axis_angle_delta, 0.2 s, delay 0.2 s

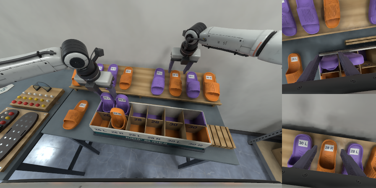R 672 -224 149, 34 -5 -94, -14 -99 0, 80. L 475 166 151, 24 -5 -97, -15 -99 2, 64. Base. Head 0 50. Camera 147 0 550, 64 0 -77, 0 -100 0

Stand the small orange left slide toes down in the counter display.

right position: 0.0 0.0 0.0
left position: -0.1 0.0 1.9
base: 0.0 0.0 0.0
head: 0.1 0.0
